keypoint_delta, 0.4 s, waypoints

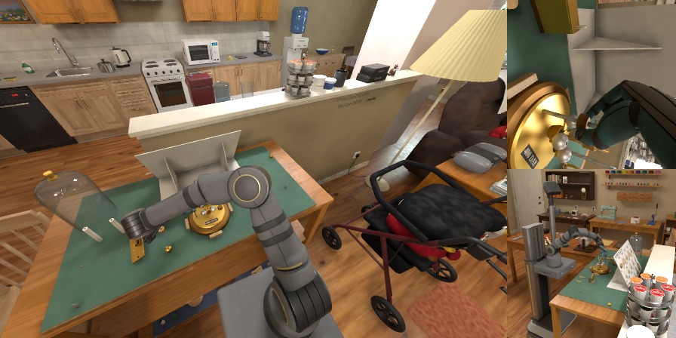R -233 544 373, 62 72 31, -44 -1 90, 9, tips 12 25 104, 13 54 105, 6 38 53. Base. Camera 660, 0 68 73, 100 0 0

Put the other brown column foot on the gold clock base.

R501555500495500507503500492t501507498i501493499m500500500 B500500500
